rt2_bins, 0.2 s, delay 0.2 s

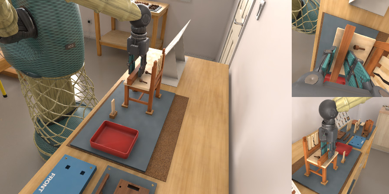R 635 41 175, 0 0 -100, 95 32 0, 34. Camera 1107 -550 612, -45 65 -61, 78 62 8

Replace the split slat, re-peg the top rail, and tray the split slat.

0 128 128 144 127 127 128 178
